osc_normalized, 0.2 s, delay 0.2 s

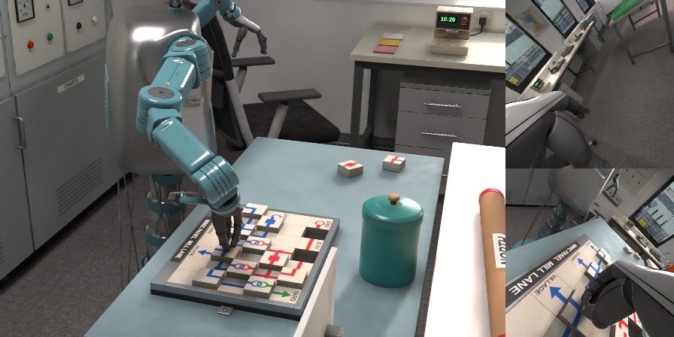R 50 -684 51, 0 0 -100, 50 86 0, 0, tips 17 43 120, 21 54 121, 4 58 122. L 353 425 179, 0 0 -100, -97 -26 0, 96, tips 15 12 123, 21 -106 124, 4 -106 125. Base. Camera -211 -1995 789, 21 90 -39, 97 -23 1

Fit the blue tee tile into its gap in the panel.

[0.013, 0.007, 0.084, 0.003, -0.002, -0.006, -0.08, -0.003, -0.170, 0.015, 0.000, 0.156, 0.009, 0.000, 0.124, 0.012, 0.000, 0.000, 0.000, 0.000, 0.000, 0.000, -1.00, 0.000, 0.000, 0.000, 0.000, 0.000, 0.000, 0.000, 0.000, 0.000, 0.000, 0.000, 0.000]
